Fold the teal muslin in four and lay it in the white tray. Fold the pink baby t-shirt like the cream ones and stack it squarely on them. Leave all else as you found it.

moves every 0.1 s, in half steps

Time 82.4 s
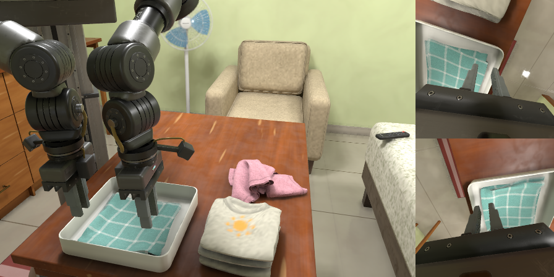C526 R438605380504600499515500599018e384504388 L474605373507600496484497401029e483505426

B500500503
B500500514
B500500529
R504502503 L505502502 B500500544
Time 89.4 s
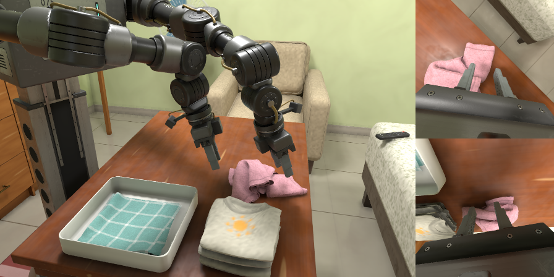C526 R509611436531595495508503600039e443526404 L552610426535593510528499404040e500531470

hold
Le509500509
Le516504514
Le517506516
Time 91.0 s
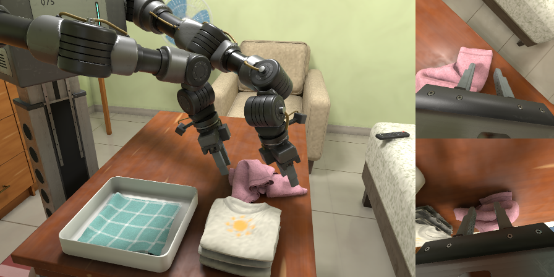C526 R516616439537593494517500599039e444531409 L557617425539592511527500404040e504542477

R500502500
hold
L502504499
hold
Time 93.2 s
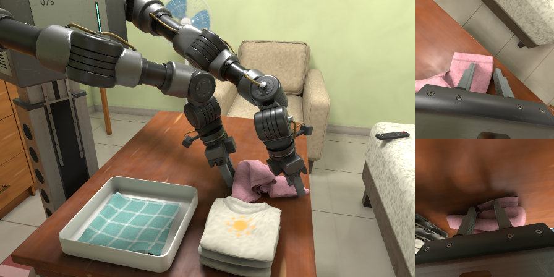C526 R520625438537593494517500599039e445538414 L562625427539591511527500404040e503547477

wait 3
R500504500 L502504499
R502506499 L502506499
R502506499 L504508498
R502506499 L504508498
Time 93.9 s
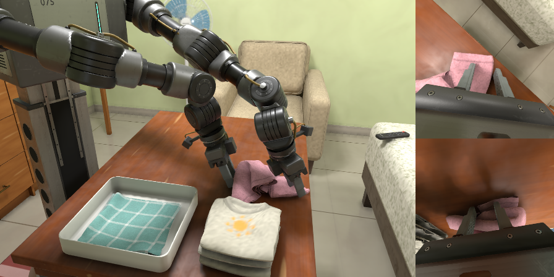C526 R520626438537593494517500599039e445538414 L562626427539591511527500404040e502547477

R502506499
R503506501 L502506499
R503506501
R502508499 L504508500
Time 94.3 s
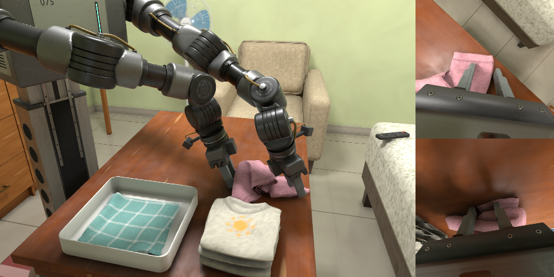C526 R521626438538592494517500599039e445538415 L562626427539591511527500404040e502547477

R502508499
hold
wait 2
R502506499498500501496 L502508499500500500495
hold
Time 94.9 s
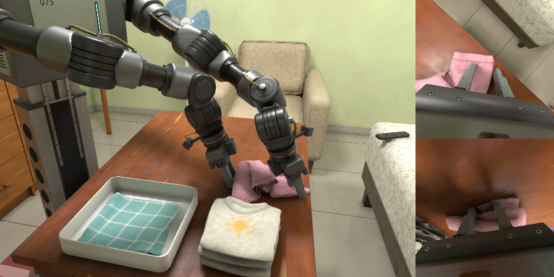C526 R521626438538592494517500599039e445539415 L563626427539591511527500404040e502547477

R503508501498500501491 L503508501500502500490
R501508502 L503508501
R501508502500500500496 L501508502500500500494
R502508504 L502508504
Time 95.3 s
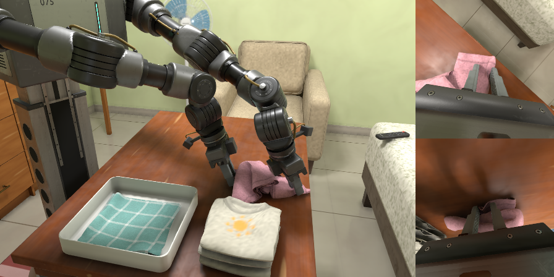C526 R521626438538592494516500599025e446539416 L562626427539591511526501404024e503548477

R502508504500500500495 L504510503500500500496
L502510504
R501508502499500503495 L501508502498500501494
R502508504 L502510504
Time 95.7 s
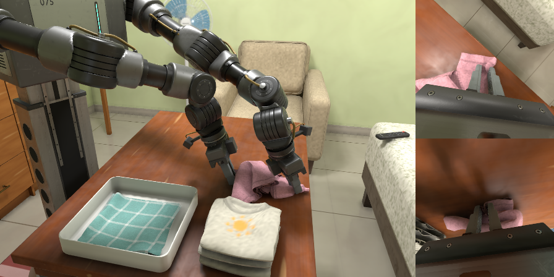C526 R521626439537593494516500599015e446539416 L562626428539591511526500404015e503548478

R502508504500500500493 L504510503500500500493
R502510504500500500493 L502510504500500500493
R501510502500502500495 L501508502
R502508504 L501510502500500500495
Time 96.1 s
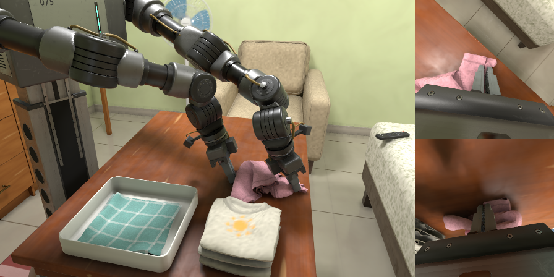C526 R521626440538592494517500599003e446539417 L562626429540591511526500404006e504549480

L502510504
R502510504
R502510504 L502510504
R502508504
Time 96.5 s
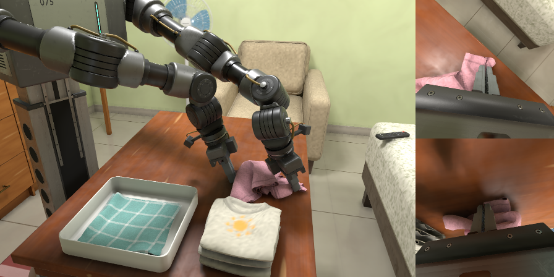C526 R521626440538592493517500599003e446539418 L562626429540591511526500404003e505549480

hold
R502510504
hold
R499508503
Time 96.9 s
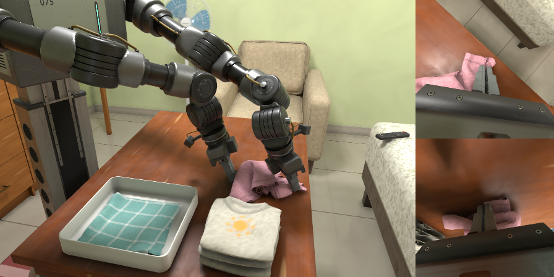C526 R521626440538592493517500599003e446539418 L562626429540591511526500404003e505549480

hold
hold
hold
Le500490496
Le494480485
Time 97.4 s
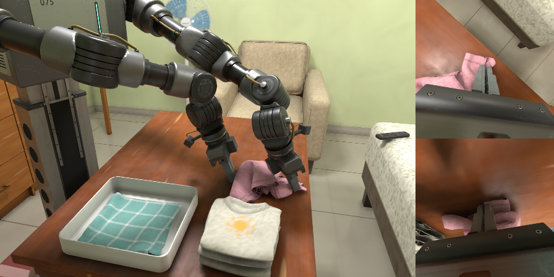C526 R521626440538592493517500599003e446539418 L562626429540591511526500404003e505549480

Le490472476
L501510502e483472473
R500506500 L501506502e485474476
R497500499 L501498502498502501500e498482492
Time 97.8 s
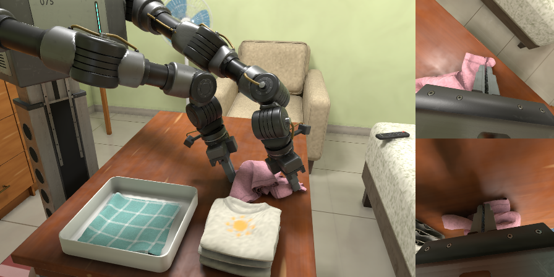C526 R521626440538592493517500599003e446539418 L562626429540591511526500404003e502544475

R493490499499498503500 L501488502498504501500e515488508
R488478499 L502474504499506503500e534490525
R484468499498500501500 L502462504499508503500
R480462497498498501500 L502456508499508503500
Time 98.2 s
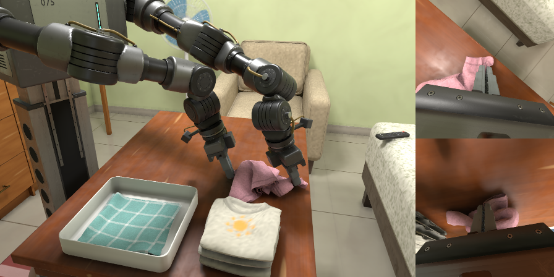C526 R519622440537593493516501599003e446536414 L562620430539592508522499403003e507543479

R478458496499494503500 L501454511499506503500
R478456496499492503500 L503456514
R475458495499492503500 L506456515501502502500
R475458495502490504500 L505458518
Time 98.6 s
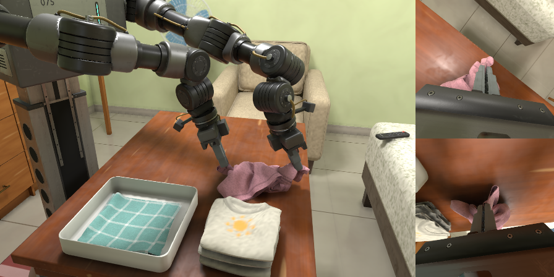C526 R514612440536593494511502599003e444529407 L563611433539592506519499402003e513540485

R475462495502490504500 L505462518
R479468495501490502500 L503468514501500502500
R482472496501490502500e491466480 L503472510498500501500e510462502
R484474495501492502500e491466480 L503476510e513440500
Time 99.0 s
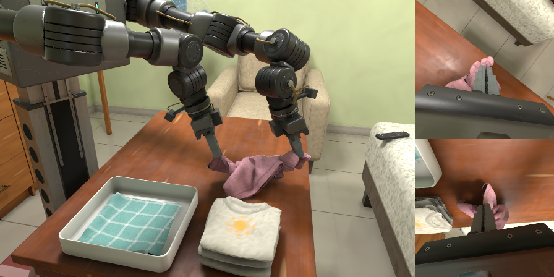C526 R510606439535594497505501600003e442523401 L563604435538592506519499402003e516535487

R481472494502490504500 L501472520501498502500e516428505
R476466493500486504500 L500468530502494504500e518432513
R475462491500484504500 L499466532502494504500e520434521
R474462489500482504500 L499466532502494504500e519438524
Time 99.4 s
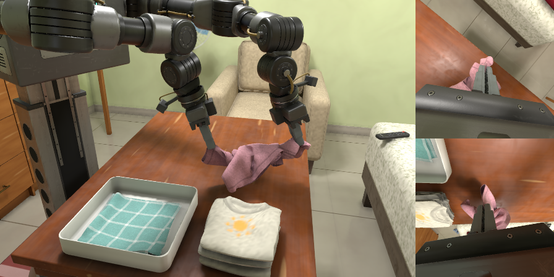C526 R505597437533594501495501600003e439517396 L564596440537593507522499402003e520522490

R474462485499480507500e487478480 L498464535500492504500e519442526
R474462485499480507500e483462477 L495464534500492504500e517448527
R475466486499480507500e483454480 L495466537499492503500e518446529
R476466485498480505500 L495468537499490503500e513448529
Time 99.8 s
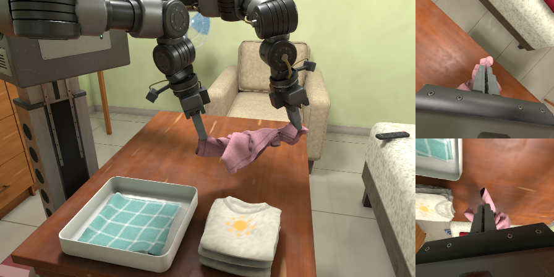C526 R500590434529596505482501598003e436511391 L563590447534593509527500404003e524512497

R477468487499478507500 L493470538499488503500e511452528
R478468484499478507500 L493470538500488504500e508452528
R480470483499480507500e486454491 L490472537500488504500e506452528
R481470485498480505500e486444496 L489470540499486503500e506454528
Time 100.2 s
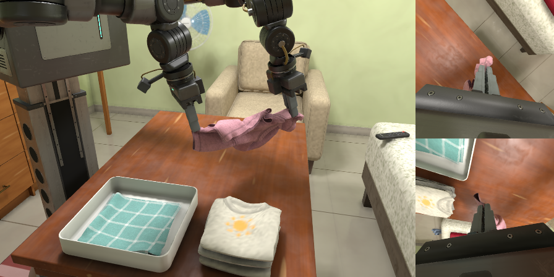C526 R495582431523597508466500594003e433504388 L562582456531594512536500407003e526503503

R484468486497480506500e488446499 L486470541499484503500e503454528
R485470488498480508500e489458501 L486472541499482503500e502456529
R486474487498482508500 L487474539499482503500e501458527
R490480490498484505500 L489478535499484503500e499460523
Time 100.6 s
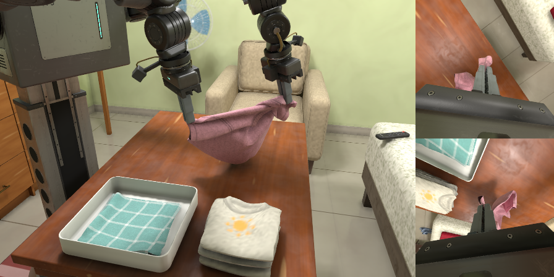C526 R492575428517598509453500588003e431496388 L559576464528595514547500412003e527495510

R493484490497486504500 L490482528501488502500e496462518
R492488493497490504500 L492488523501490502500e496472514
R495492496499494503500 L496492514e497482506
Le497490504
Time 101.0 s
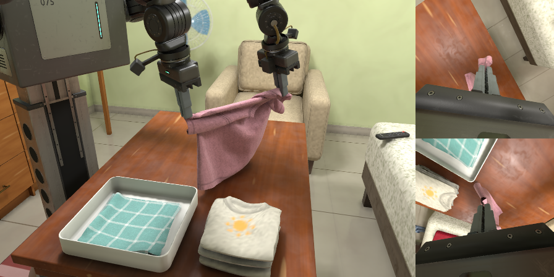C526 R491572427514599509447500584003e430493388 L557573469526595516553500415003e526489513

hold
R497504499
hold
hold
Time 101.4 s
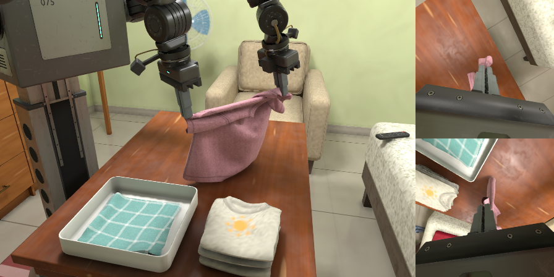C526 R491572427514599510446499584003e430493388 L557572469525595516553500415003e526489513

hold
R500502500
hold
L500502500500498500500
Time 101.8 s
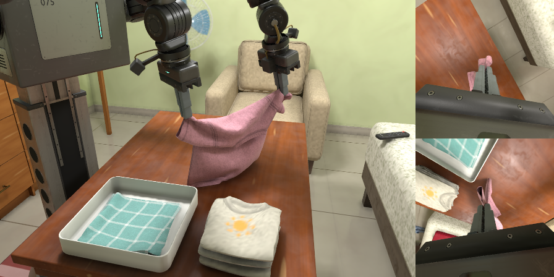C526 R491572426514599510446499584003e430493388 L557572469526595517553500415003e526489513

hold
hold
hold
hold
